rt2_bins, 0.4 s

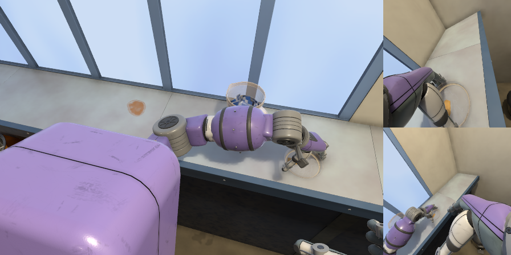R 351 -39 341, 1 75 -66, 93 -25 -27, 96, tips 15 -12 123, 21 106 124, 4 106 125, -13 107 122. L 613 163 13, 0 0 -100, -99 17 0, 96, tips 15 14 122, 22 -110 122, 4 -109 123, -13 -104 122. Camera 160 -31 677, 27 57 -78, 87 -48 -5

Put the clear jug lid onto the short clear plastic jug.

0 128 128 128 128 128 128 0 128 128 128 128 128 128 128 128 128 128 128 128 128 128 153 128 128 132 5 127 129 128 128 128 128 128 128 128 128 128 128
